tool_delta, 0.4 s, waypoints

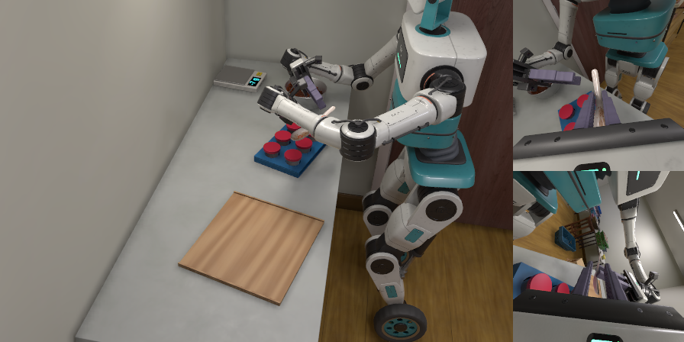R 218 906 1485, 33 12 -93, -37 -90 -25, 27. L 203 921 1399, 61 60 52, 58 12 -81, 18. Base. Camera 1091, 1 63 78, 100 -1 0

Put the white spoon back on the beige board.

R500500500 L428602415509479482495 B500500500
